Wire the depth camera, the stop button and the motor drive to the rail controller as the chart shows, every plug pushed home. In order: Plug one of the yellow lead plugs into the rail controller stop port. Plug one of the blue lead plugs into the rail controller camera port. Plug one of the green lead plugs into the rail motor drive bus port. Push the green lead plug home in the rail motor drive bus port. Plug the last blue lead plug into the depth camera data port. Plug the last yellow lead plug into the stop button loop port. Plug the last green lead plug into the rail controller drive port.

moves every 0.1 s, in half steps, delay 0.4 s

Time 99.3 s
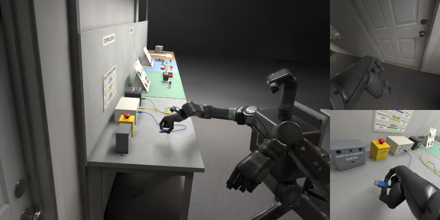C522 R504665561469594486449496586004t518533607i520559609m507545563r490542556l478542551e569648608 L557623396476595518573505568014t517474606i517432608m506457574r490460566l478461559e639626368

R457530479500540500500e457462431
R453532484500534500500e466482431
R453532487500526500500
R454532494500516500500
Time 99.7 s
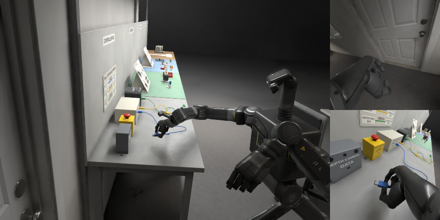C522 R495670557466594496476495597004t518533607i520559609m507545563r490542556l478542551e560640596 L557623396476595518573505568014t517474606i517432608m506457574r490460566l478461559e639626368

R463528499500508500500
R472518501
R485510502t502514493r500501500
R494506500
